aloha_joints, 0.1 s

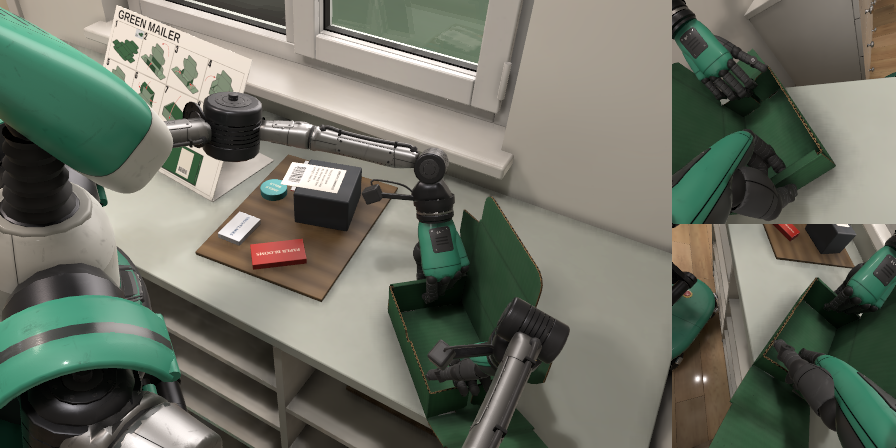R joints 86 55 -79 92 94 -76 -44, 523 -237 842, -6 -32 -94, 20 92 -33, 0, tips 65 96 80, 23 80 105, 5 84 111, -13 78 105, -32 69 91. L joints 88 15 -83 57 104 -73 -64, 580 6 824, 3 14 -99, 18 97 15, 0, tips 17 -39 124, 16 -57 122, 6 -45 62, -10 -43 56, -22 -42 51. Torso joints 198. Base. Camera 137 -596 1618, 31 68 -66, 91 -41 1
[1.542, 0.270, -1.452, 0.996, 1.813, -1.272, -1.112, 0.00, 0.017, -0.039, 0.124, 0.016, -0.057, 0.122, 0.006, -0.045, 0.062, -0.010, -0.043, 0.056, -0.022, -0.042, 0.051, 1.501, 0.960, -1.386, 1.601, 1.636, -1.319, -0.760, 0.00, 0.065, 0.096, 0.080, 0.023, 0.080, 0.105, 0.005, 0.084, 0.111, -0.013, 0.078, 0.105, -0.032, 0.069, 0.091, 0.198, 0.000, 0.000, 0.000]

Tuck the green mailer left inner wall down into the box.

[1.534, 0.307, -1.453, 1.031, 1.806, -1.273, -1.109, 0.00, 0.019, -0.064, 0.112, 0.019, -0.042, 0.116, 0.006, -0.046, 0.062, -0.010, -0.043, 0.055, -0.022, -0.042, 0.051, 1.500, 0.933, -1.396, 1.603, 1.617, -1.326, -0.724, 0.00, 0.065, 0.096, 0.080, 0.023, 0.082, 0.105, 0.005, 0.084, 0.111, -0.014, 0.079, 0.107, -0.032, 0.069, 0.091, 0.198, 0.000, 0.000, 0.000]
